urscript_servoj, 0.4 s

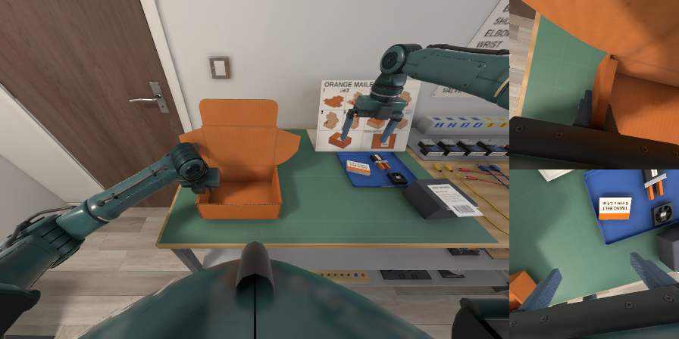R joints 107 41 -113 61 108 -91 24, 564 -343 1047, -8 0 -100, -11 -99 1, 110. L joints 45 36 -55 111 41 -95 56, 477 161 896, 33 1 -94, 1 -100 -1, 9. Torso joints 424. Base. Head 0 45. Camera 111 1 1355, 71 0 -71, 0 -100 0
servoj([1.8730, 0.7071, -1.9684, 1.0647, 1.8924, -1.5869, 0.4128]) # right
rq_move(0) # right
servoj([0.7874, 0.6343, -0.9606, 1.9301, 0.7181, -1.6579, 0.9793]) # left
rq_move(234) # left
set_torso([0.424])
set_base([0.000, 0.000, 0.0000])
set_head([0.0015, 0.7848])

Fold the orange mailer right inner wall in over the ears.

servoj([1.8717, 0.7086, -1.9684, 1.0636, 1.8927, -1.5859, 0.4101]) # right
servoj([0.7876, 0.6330, -0.9602, 1.9306, 0.7185, -1.6577, 0.9806]) # left
rq_move(255) # left
set_base([0.000, -0.033, 0.0178])
